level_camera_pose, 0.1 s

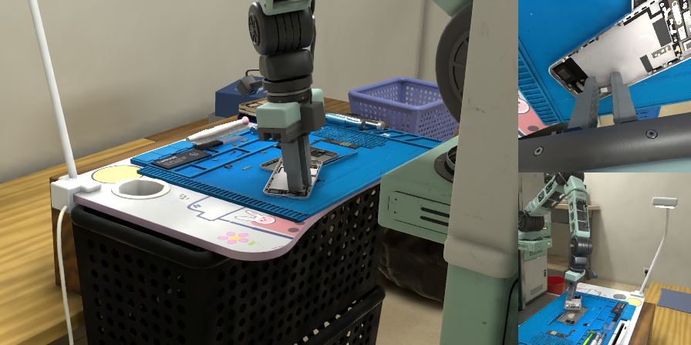R 70 428 1167, 16 99 -4, 53 -5 84, 15. Camera 449, 1 34 94, 100 -3 0
R518607542516599496553495584015

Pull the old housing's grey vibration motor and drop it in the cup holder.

R517606542520598494553495584010
